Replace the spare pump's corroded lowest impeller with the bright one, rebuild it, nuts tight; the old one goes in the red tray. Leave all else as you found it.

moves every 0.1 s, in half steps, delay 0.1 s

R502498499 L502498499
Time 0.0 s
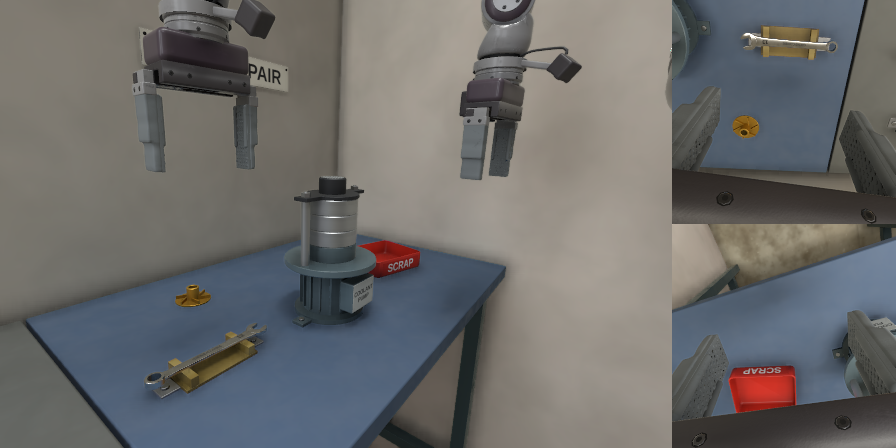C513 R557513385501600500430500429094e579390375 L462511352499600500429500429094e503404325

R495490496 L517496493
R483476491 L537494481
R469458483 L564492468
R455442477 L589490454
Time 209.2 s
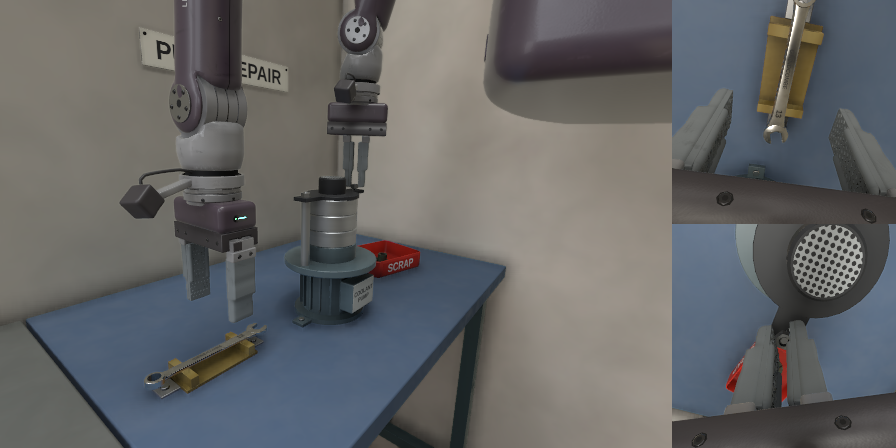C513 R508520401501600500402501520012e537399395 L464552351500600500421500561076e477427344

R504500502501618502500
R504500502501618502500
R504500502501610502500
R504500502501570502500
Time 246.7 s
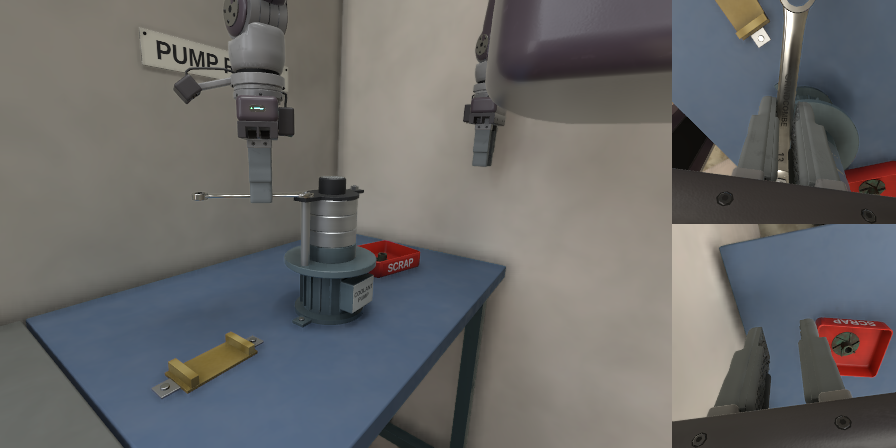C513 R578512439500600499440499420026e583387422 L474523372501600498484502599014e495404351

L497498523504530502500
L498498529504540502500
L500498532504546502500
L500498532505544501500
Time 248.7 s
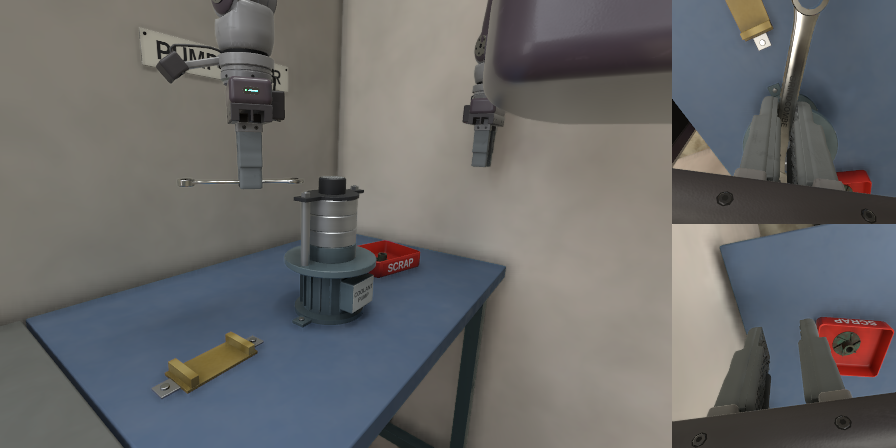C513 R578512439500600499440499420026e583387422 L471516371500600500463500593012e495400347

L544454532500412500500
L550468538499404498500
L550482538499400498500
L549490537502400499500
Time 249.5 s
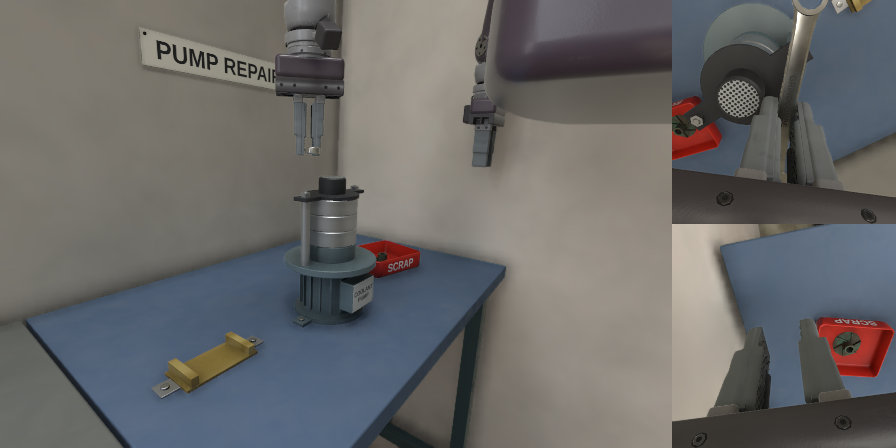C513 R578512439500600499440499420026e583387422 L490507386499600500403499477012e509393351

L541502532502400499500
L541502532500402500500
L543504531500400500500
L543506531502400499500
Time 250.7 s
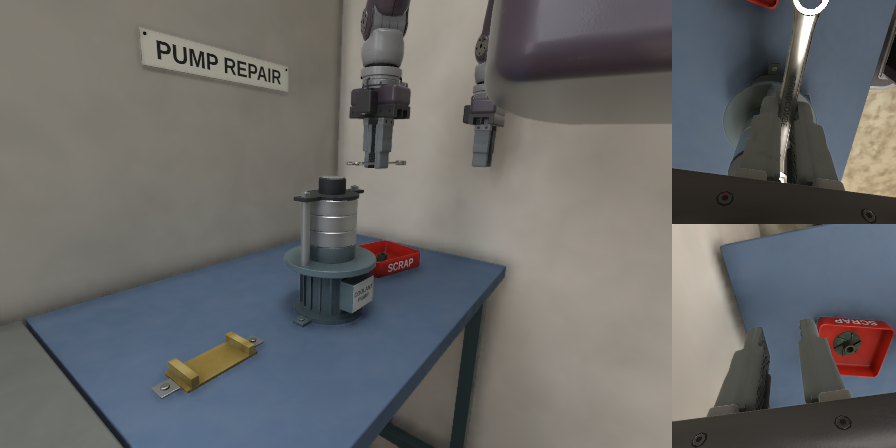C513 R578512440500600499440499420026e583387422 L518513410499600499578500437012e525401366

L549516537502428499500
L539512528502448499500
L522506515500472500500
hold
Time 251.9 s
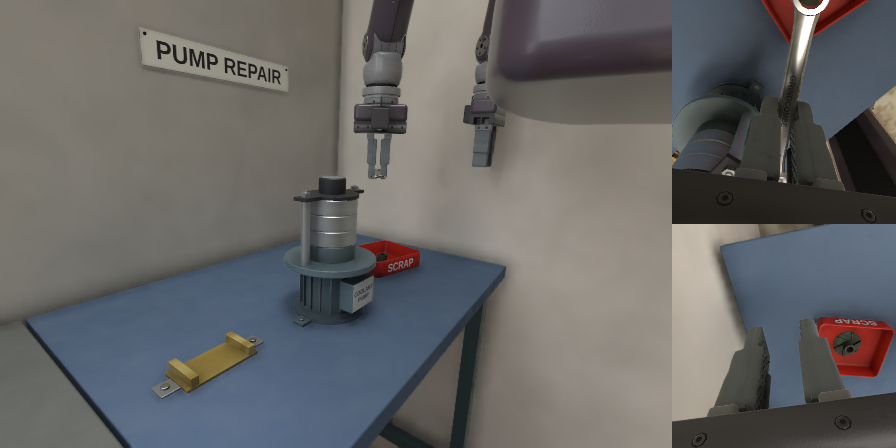C513 R578512439500600499440499420026e583387422 L517518421500600500600499490012e526411373

L442510512503490501500
L470508504501496502500
L492506493
L501504490
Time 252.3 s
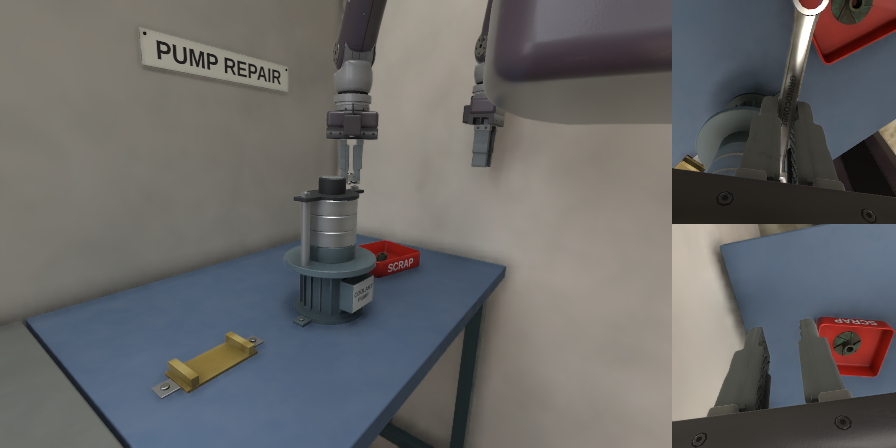C513 R578512440500600499440499420026e583387422 L506521423500600500600500497012e519416374

L504502491
L501500490
L501500490
L500498488
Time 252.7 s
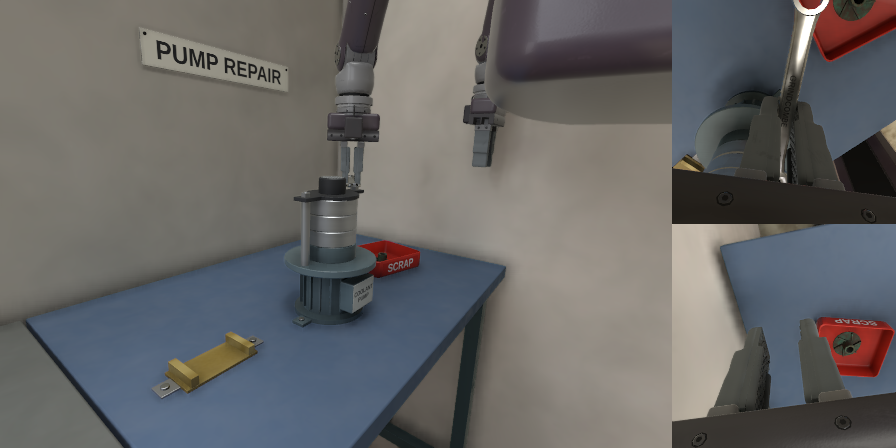C513 R578512440500600499440499420026e583387422 L506522422500600501600500497012e519416374

L502498487
L503498485
L503500482
hold
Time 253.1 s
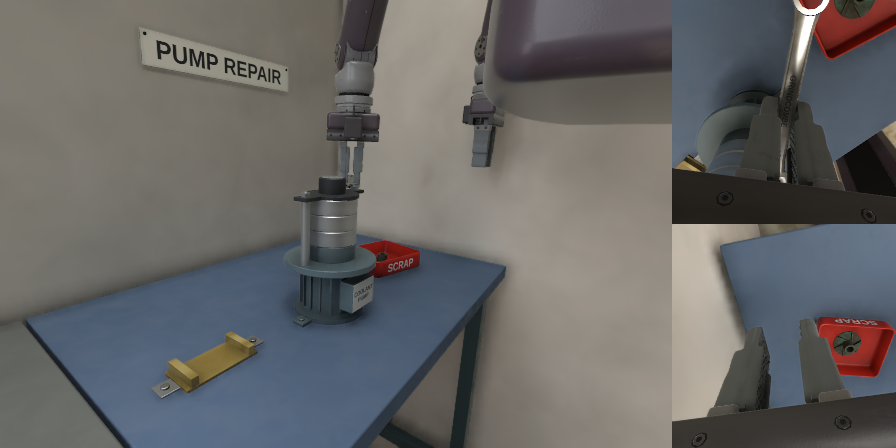C513 R578512440500600499440499420026e583387422 L506522420500600501600500496012e519414373

L501496495500498500500
hold
hold
L504500495500502500500
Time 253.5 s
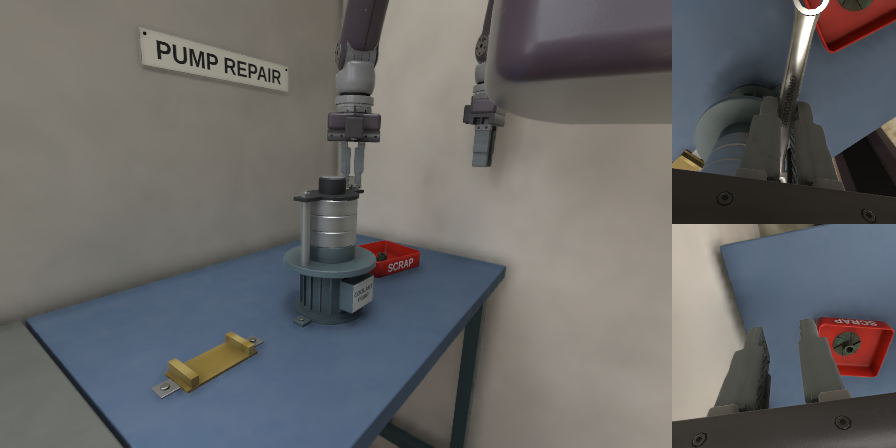C513 R578512439500600499440499420026e583387422 L507522419500600500600500497012e519414373

L509500492500508500500
L514500492500518500500
L519500494500528500500
L527498491499544498500
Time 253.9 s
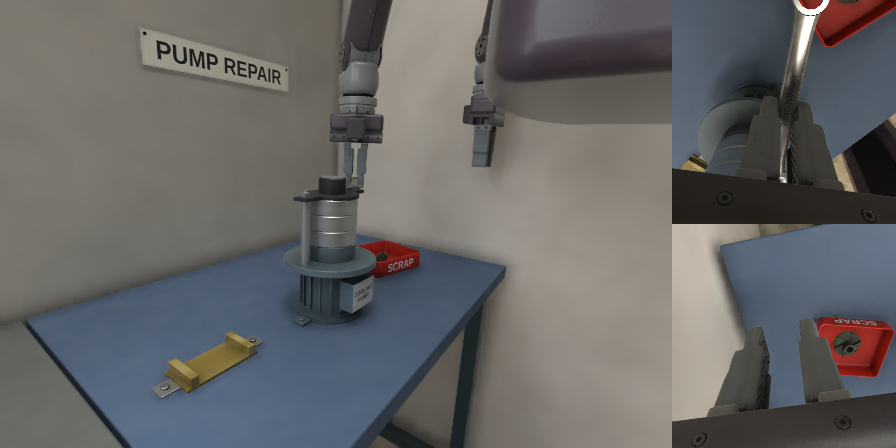C513 R578512440500600499440499420026e583387422 L508523418499600500599501487012e520414373

L534498487501558497500
L536498482501564497500
L534498478500564496500
L532500475498564497500
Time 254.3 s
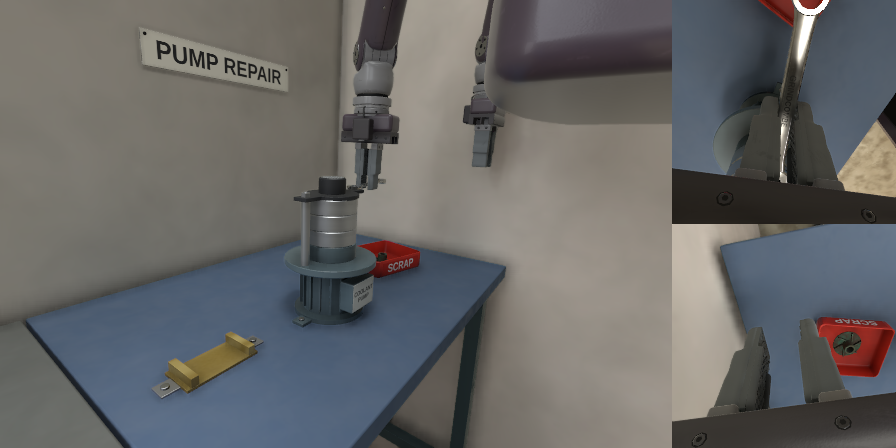C513 R578512440500600499440499420026e583387422 L515523417499600501586502449012e524412373

L529500470499568498500
L525500467499568498500
L521500465497568499500
L517500461497570499500
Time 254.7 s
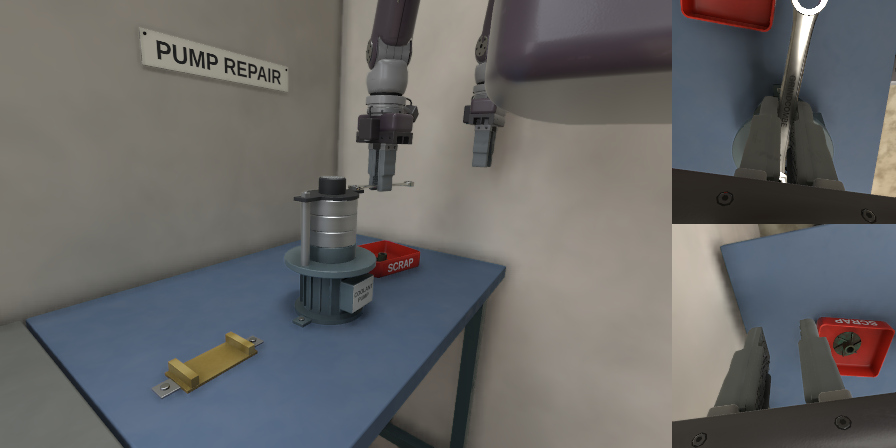C513 R578512440500600499440499420026e583387422 L520523412499600501555501416012e527409371

L513500458497570499500
L507500457497572499500
L503500457498572501500
L497500455498572501500
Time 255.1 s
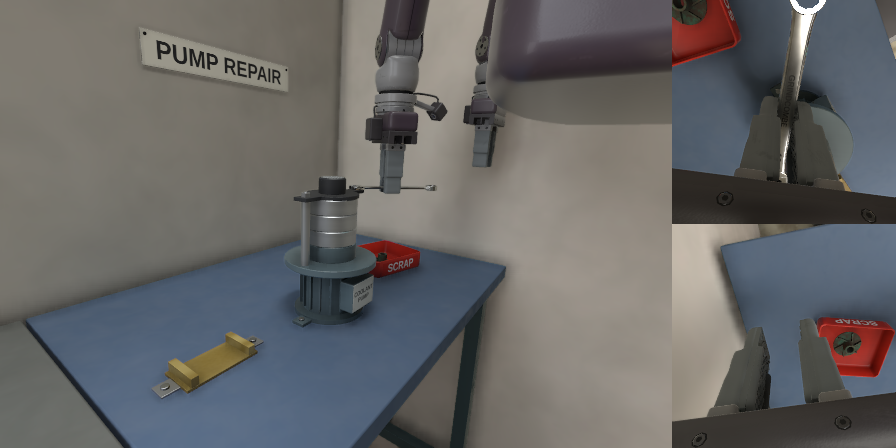C513 R578512440500600499440499420026e583387422 L523523405500600501512501401012e528406369

L493500456498572501500
L489500460498564501500
L486500467497554502500
L485500474497544502500
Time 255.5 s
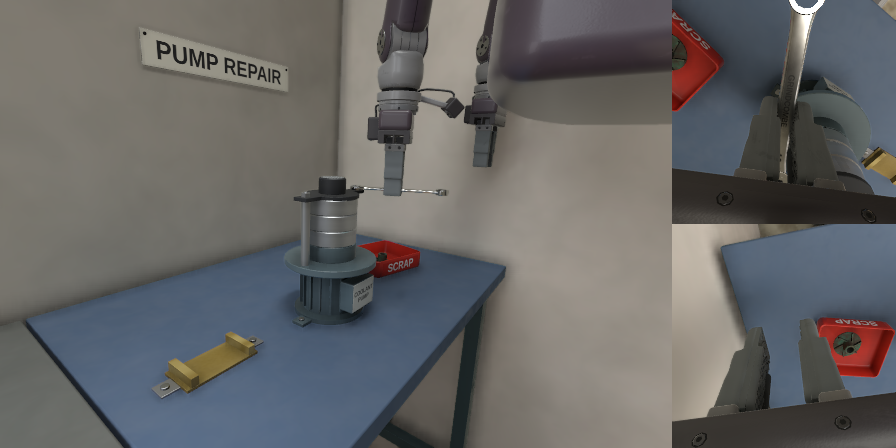C513 R578512440500600499440499420026e583387422 L523523398501600502471502404013e528404366

L485500478497538502500
L488500484
L489500488
hold
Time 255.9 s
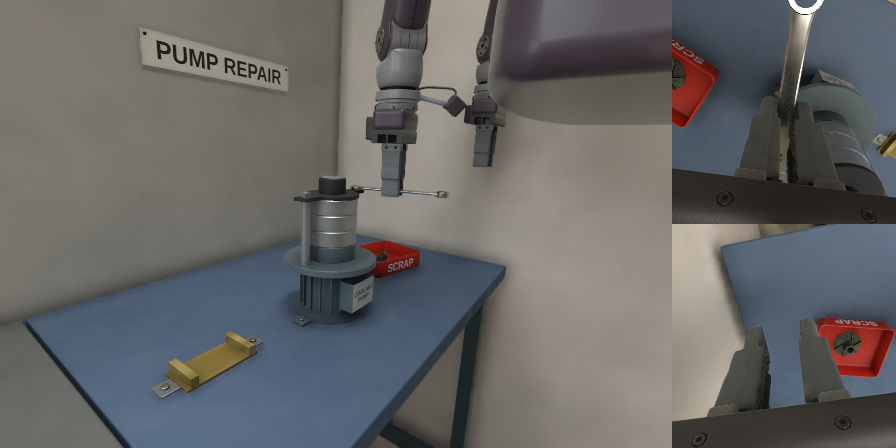C513 R578512440500600499440499420026e583387421 L523523396501600501457501410013e527403365

hold
L493500495498502501500
L494500501498492501500
L496500505499488503500
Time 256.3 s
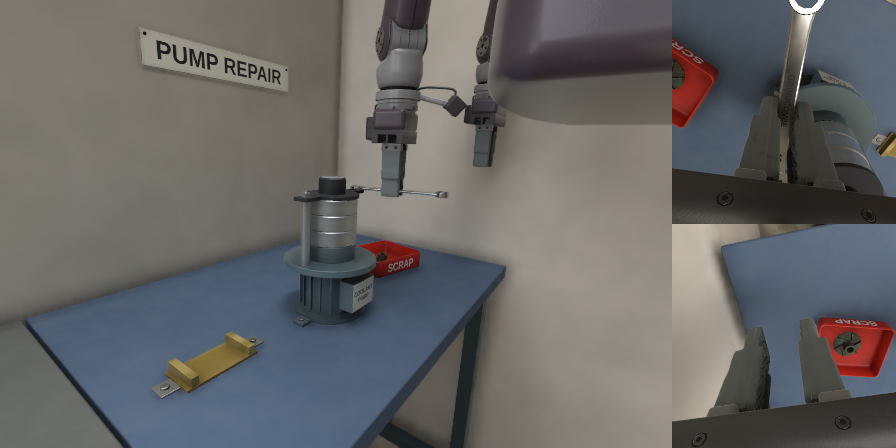C513 R578512439500600499440499420026e583387421 L523523396501600501458501409012e527403365

L499500505499488503500
L508500502500492500500
L515498498
L521494497
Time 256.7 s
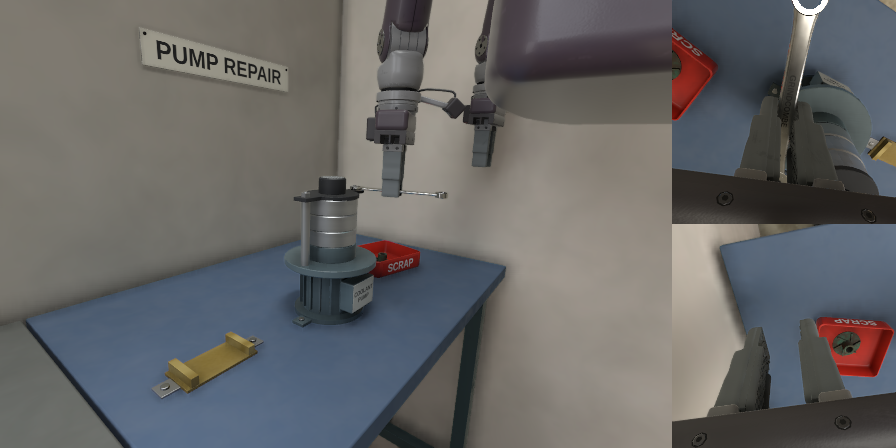C513 R578512439500600499440499420026e583387422 L523523397500600500465500406012e528404366

L522492499500496500500
L520494511500478500500
L518496527502456499500
L508496542502434499500
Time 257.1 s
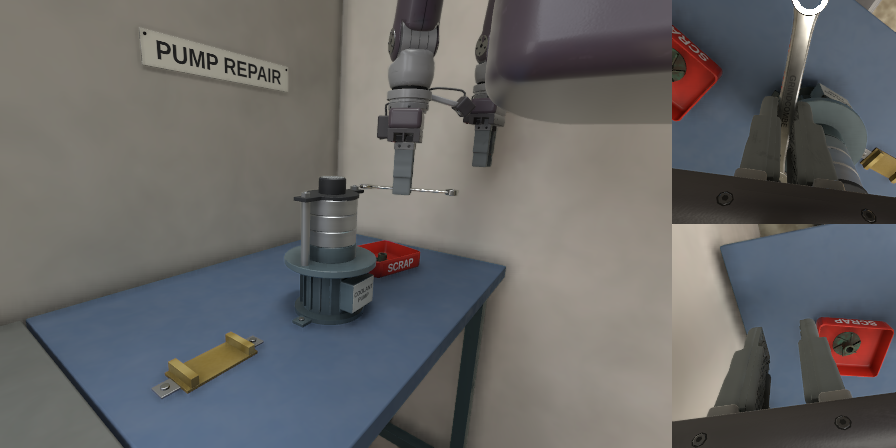C513 R578512439500600499440499420026e583387422 L528522399500600500476500403012e531403366

L499496554500422500500
L489498557500416500500
L481498555503418501500
L476498543503428501500
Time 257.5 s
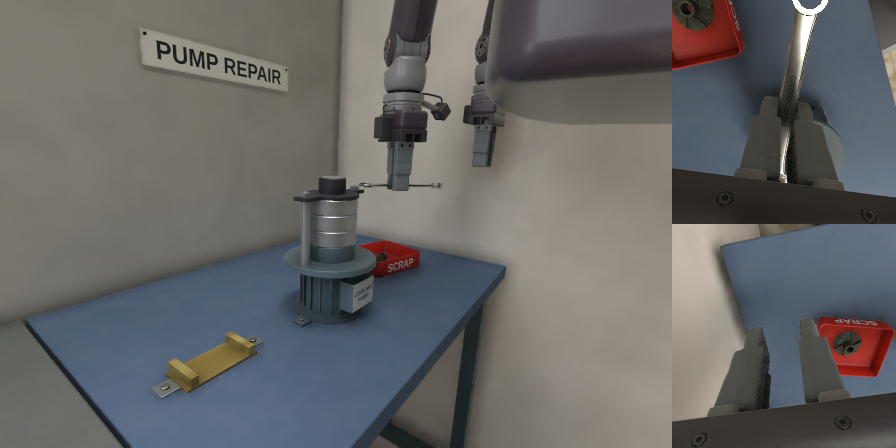C513 R578512440500600499440499420026e583387422 L527522411500600499534499406012e531408370

L477498532502444499500
L486498515500468500500
L496496505501488502500
L501498497
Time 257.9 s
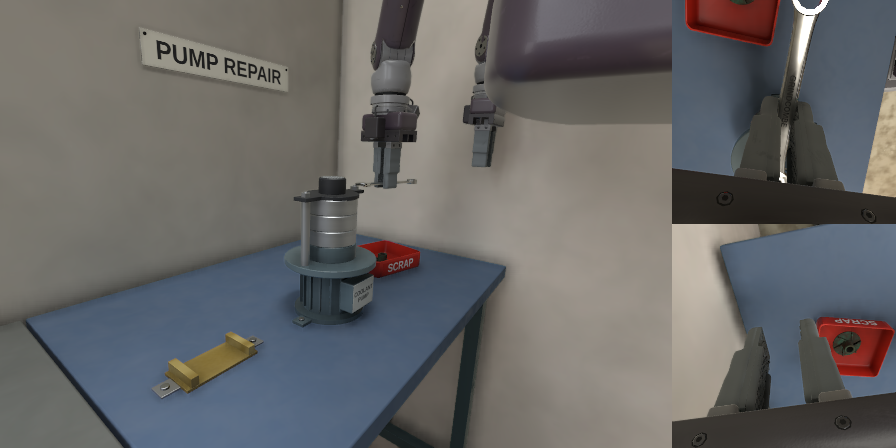C513 R578512440500600499440499420026e583387422 L523522417500600500563500423012e528411373

hold
hold
hold
L497498495500502500500
L498500492500504500500
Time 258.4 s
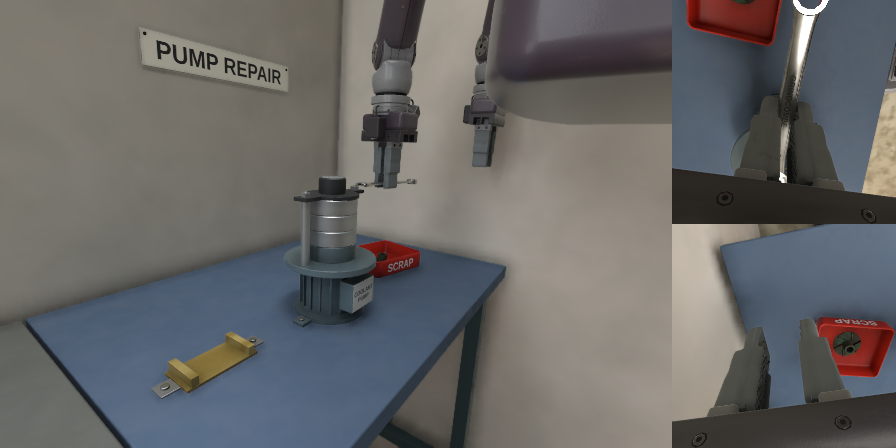C513 R578512440500600499440499420026e583387422 L523522417500600500564500423012e529411373

L497500490
L497500490
L495498491
L495498491
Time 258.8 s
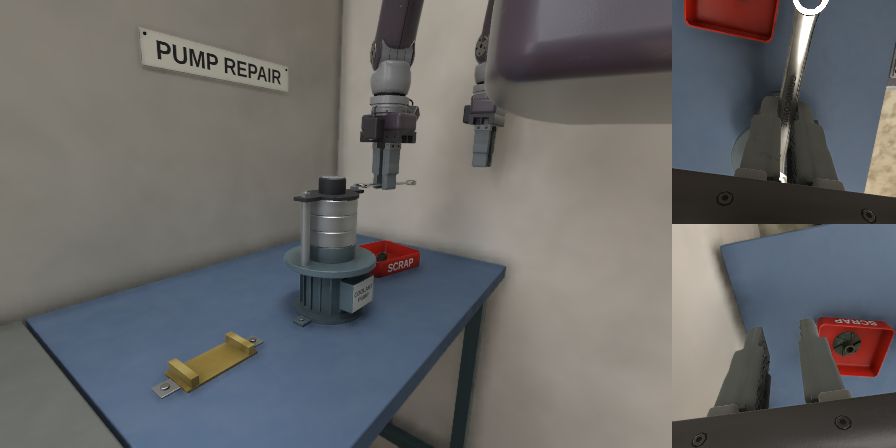C513 R578512440500600499440499420026e583387422 L522522416500600500562500422012e528411372

L495498491
L492498491
L491498489
L491498489
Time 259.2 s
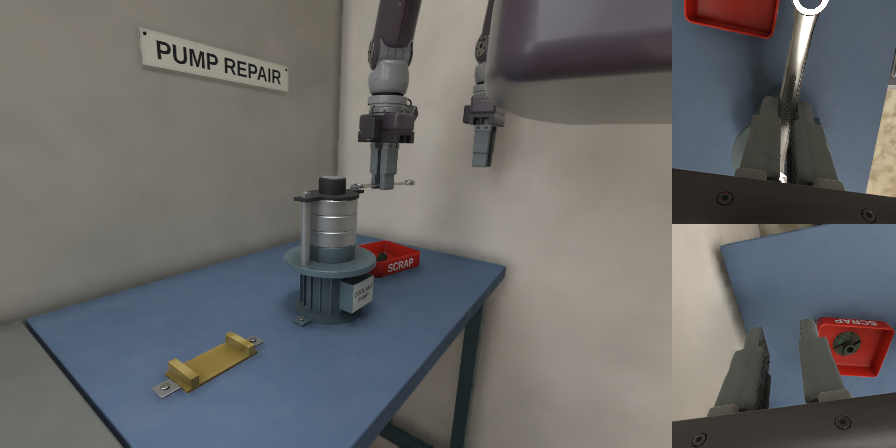C513 R578512440500600499440499420026e583387422 L521522415500600500562500422012e527410372

hold
hold
hold
L499500494500504500500
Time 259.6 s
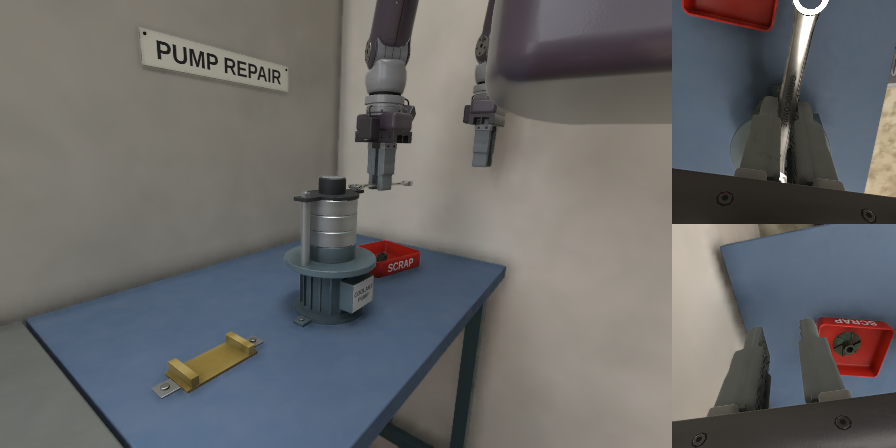C513 R578512439500600499440499420026e583387422 L520522413500600500563500422012e526410371

L500502488500510500500
L504500486500518500500
L507498484502526499500
L511496475499546498500
